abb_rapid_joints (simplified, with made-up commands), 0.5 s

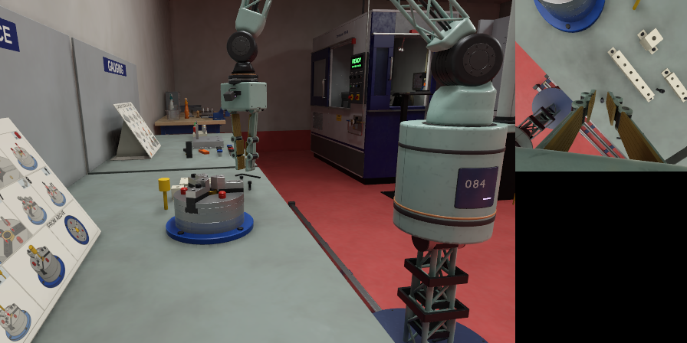R joints 100 39 122 3 20 -55, -78 -633 97, 2 0 -100, -75 -66 -1, 29. Torso joints 219. Camera 977 -755 307, -96 15 -22, 15 99 -1
MoveAbsJ [100.3,39.0,121.6,3.3,19.5,-54.6], v10, fine, tool0;
g_MoveTo 28.9;
Set_torso [219.1];

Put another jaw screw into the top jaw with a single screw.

MoveAbsJ [101.3,41.2,122.3,0.3,16.7,-52.8], v80, fine, tool0;
